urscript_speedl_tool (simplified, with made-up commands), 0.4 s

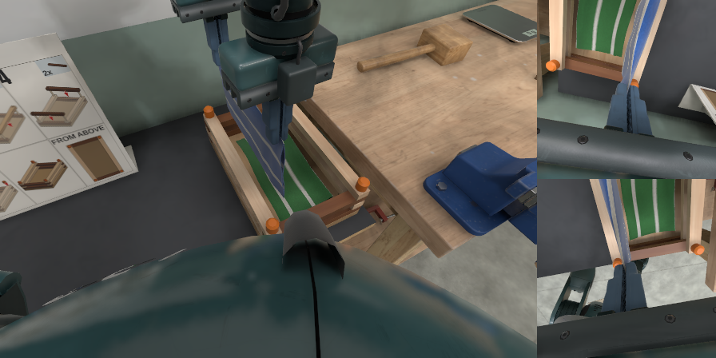R 11 248 254, 0 100 -1, 88 0 48, 2. L -83 250 441, 0 100 -1, -88 0 -47, 2. Base. Head 7 54. Camera 503, 0 81 58, 100 0 0

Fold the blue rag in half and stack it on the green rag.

right: speedl(in_tool([0.000, 0.000, 0.000, 0.00, 0.00, 0.00]), a=5)
right: rq_move(255)
left: speedl(in_tool([0.000, 0.000, 0.000, 0.00, 0.00, 0.00]), a=5)
left: rq_move(255)
set_base([0.000, 0.000, 0.000])
set_head([0.00, 0.00])
